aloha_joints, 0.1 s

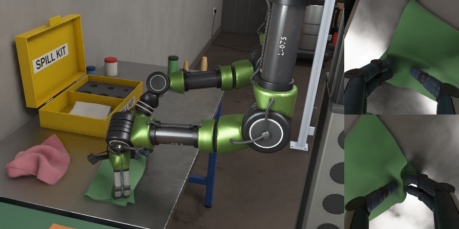R joints -19 -2 85 31 -54 128, 459 -41 20, 0 0 -100, -51 -86 0, 12, tips 0 -15 142, 12 13 144, -12 15 144. L joints 0 -7 90 38 -66 109, 447 159 19, 0 0 -100, 50 -87 0, 27, tips 0 23 144, 12 -21 145, -12 -22 145. Torso joints 775. Base. Camera 77 1050 713, 22 -87 -43, -96 -27 4
[0.000, -0.116, 1.570, 0.662, -1.151, 1.908, 0.21, 0.000, 0.023, 0.144, 0.012, -0.021, 0.145, -0.012, -0.022, 0.145, -0.336, -0.035, 1.489, 0.535, -0.949, 2.238, 0.10, 0.000, -0.015, 0.142, 0.012, 0.013, 0.144, -0.012, 0.015, 0.144, 0.775, 0.000, 0.000, 0.000]

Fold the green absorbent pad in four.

[0.001, -0.116, 1.569, 0.662, -1.151, 1.908, 0.37, 0.000, 0.032, 0.145, 0.012, -0.032, 0.146, -0.012, -0.033, 0.146, -0.335, -0.035, 1.488, 0.535, -0.949, 2.237, 0.13, 0.000, -0.018, 0.143, 0.012, 0.015, 0.146, -0.012, 0.015, 0.145, 0.775, 0.000, 0.000, 0.000]
